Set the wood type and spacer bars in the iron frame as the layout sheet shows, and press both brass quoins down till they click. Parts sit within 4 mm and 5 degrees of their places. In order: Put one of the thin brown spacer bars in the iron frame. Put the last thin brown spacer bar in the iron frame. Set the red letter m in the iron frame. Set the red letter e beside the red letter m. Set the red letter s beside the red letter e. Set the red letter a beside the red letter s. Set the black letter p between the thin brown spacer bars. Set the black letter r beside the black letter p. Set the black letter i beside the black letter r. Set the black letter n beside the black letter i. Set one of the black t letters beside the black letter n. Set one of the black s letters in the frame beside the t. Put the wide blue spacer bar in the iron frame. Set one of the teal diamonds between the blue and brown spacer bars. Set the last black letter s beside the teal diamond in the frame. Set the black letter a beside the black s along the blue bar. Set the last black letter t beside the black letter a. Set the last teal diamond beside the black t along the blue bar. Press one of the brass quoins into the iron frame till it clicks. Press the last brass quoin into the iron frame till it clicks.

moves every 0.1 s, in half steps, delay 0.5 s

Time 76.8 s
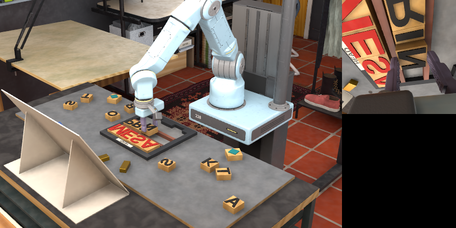C527 R477708613500600500571500570042e527601643

hold
R500500502500500500500
hold
R500500500500500500510
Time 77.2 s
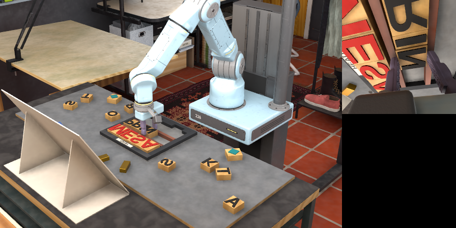C527 R476710613501600500571500570042e526602642

R500500500500500500505
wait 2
R500498500
R498488500
R501474496500498500500
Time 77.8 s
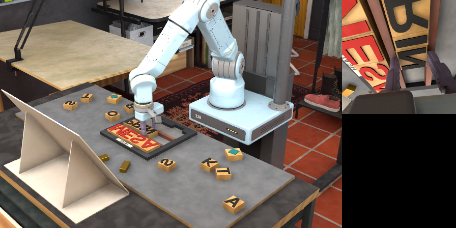C527 R476710613501600500571500570045e526602642

R518468484500482500500
R538468468500462500507
R564480447500438500500
R584492431500418500500
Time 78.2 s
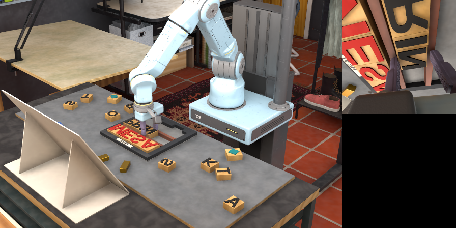C527 R476710613501600500571500570048e526602642

R594498423500410500500
R594500421500408500500
R597500420500404500500
R599500420500404500500
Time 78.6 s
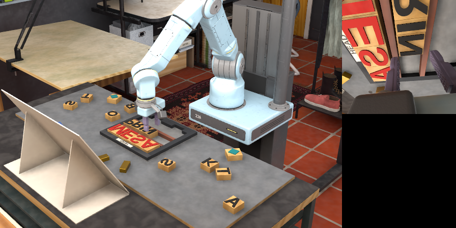C527 R480704610501600500560500580048e529599644

R596500422500408500500
R597502420500406500500
R597500420498406500500
R596500422498408500500
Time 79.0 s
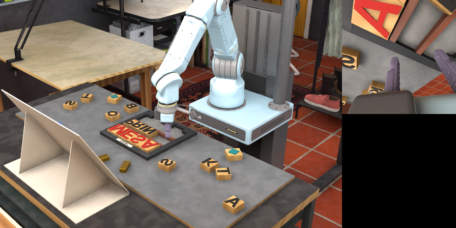C527 R502703592501600500489500599055e537598642

R593502425500410500500
R584504431500418500500
R564508447498438500500
R541510466498460500500
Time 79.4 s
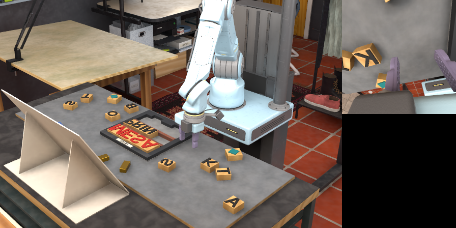C527 R524703574500600501426500567055e541603635

R518508486500482500500
hold
R500500500
hold
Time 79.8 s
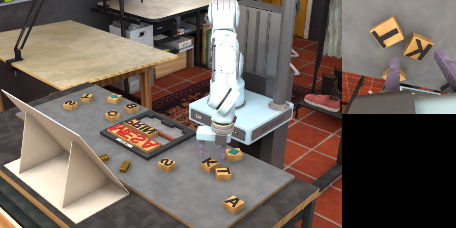C527 R543703559501600500400501508055e545610627

R500502500
R499514494
R497526487
R496530489
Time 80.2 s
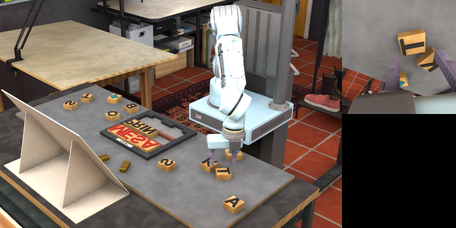C527 R547705556500600500400500495055e545611625

R497526495500500500460
R499516498500500500460
R499506498500500500460
R500500500500500500460
R500500502500500500490
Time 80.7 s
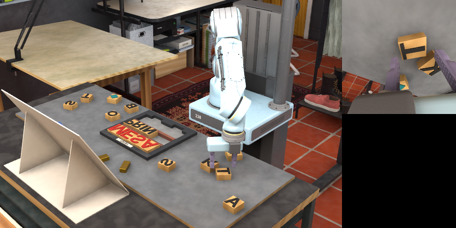C527 R546709554501600500400501496055e545615623

R500500500500500500490
R500496500500500500490
R500482500
R498466501500502500500
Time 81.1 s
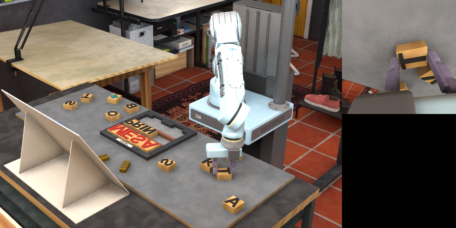C527 R546711554501600500400501496043e544616622

R488454509500512500500
R472452522500528500500
R449466544500556500500
R428486561500580500500
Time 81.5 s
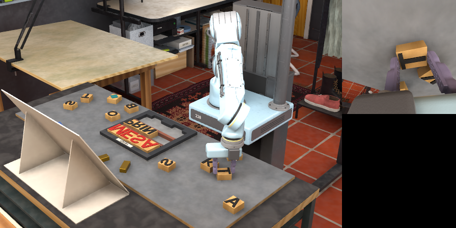C527 R546711554501600500400501496042e544616622

R416496571500592500500
R413498574500596500500
R413500574500596500500
R413500572500596500500
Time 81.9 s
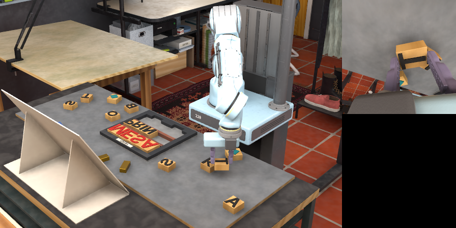C527 R542701557501600500401501512042e544608629

R413498574502596500500
R413500574502596500500
R413500574500598500500e491490514
R413500574500596500500
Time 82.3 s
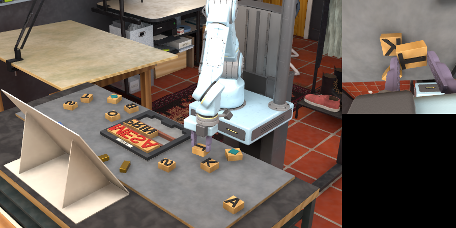C527 R524700572501600500432501573042e541601637

R416502571500594500500
R423504566500586500500
R443510550502564500500
R464516531500538500500
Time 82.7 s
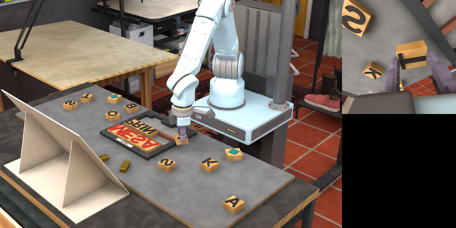C527 R504700589500600500500500600042e539598642

R483512512500518500500
R495504505
hold
hold
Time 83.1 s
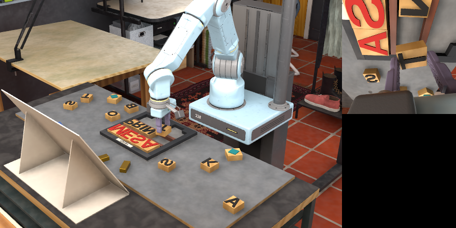C527 R487701604500600500563500578042e535598643

R500506500
R500512500499500498500
R500516498
R500516500
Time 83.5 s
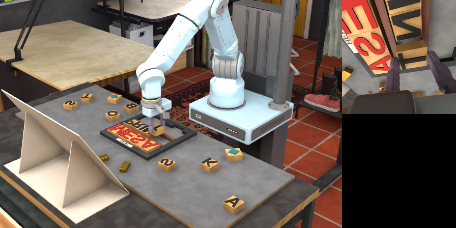C527 R483703606501600500572499569042e533599642

R500518500
R500518500
R498516501
R495512503
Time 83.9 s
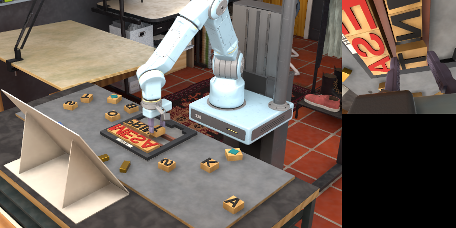C527 R484705606501600500572499569042e532600641

R497510503
R500508502
hold
hold
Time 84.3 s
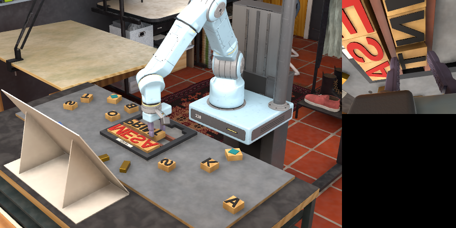C527 R484708606502600500572499570042e531601640

R500502500500498500510
R500502500500498500505
hold
hold
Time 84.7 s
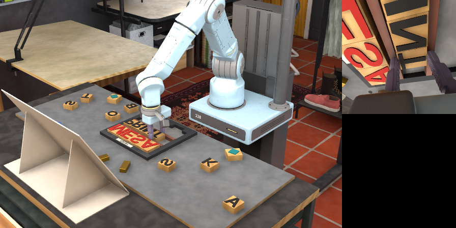C527 R483710606502600500572499570042e530602639

R500496500
R498486500
R499474496500498500500
R506468483500482502500
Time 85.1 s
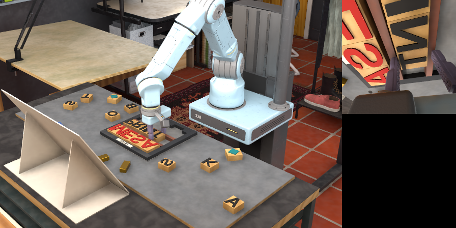C527 R483711607502600500571499570053e530602639

R516468465500462502507
R527480445500436500500
R533492428500418500500
R535500420500410500500
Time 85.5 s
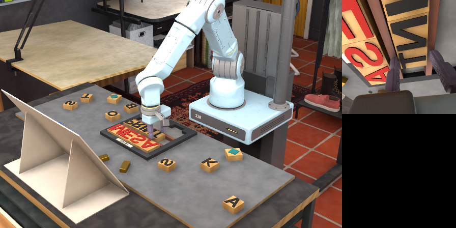C527 R483709606502600500571499570048e531601640

R540500417500406500500
R540500417500406500500
R538500418500406502500
R537502422500410502500
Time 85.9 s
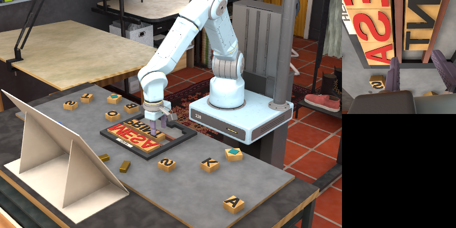C527 R487703597501600500541500591055e532601640

R535504430500418500500
R525508446498438500500
R514510464498462500500
R508506483500482500500
